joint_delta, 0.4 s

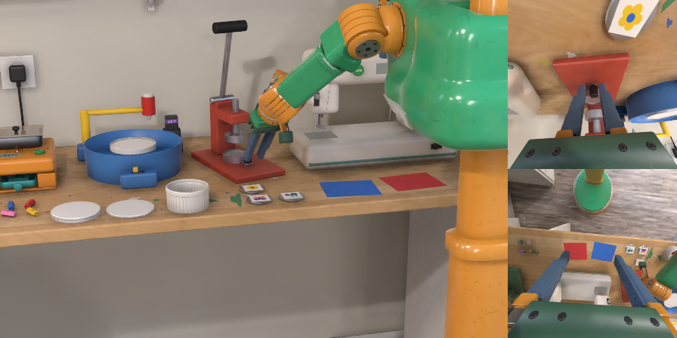R joints 122 5 -85 91 -58 97 -91, 280 20 1079, 0 0 -100, 0 100 0, 80. L joints 39 32 -39 71 23 -62 42, 528 274 811, 55 17 -82, -29 96 0, 23. Torso joints 797. Camera -1283 662 1371, 93 -20 -31, -21 -98 -1

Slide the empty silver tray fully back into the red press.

R501501501502501500501500 L463591518751529344574557
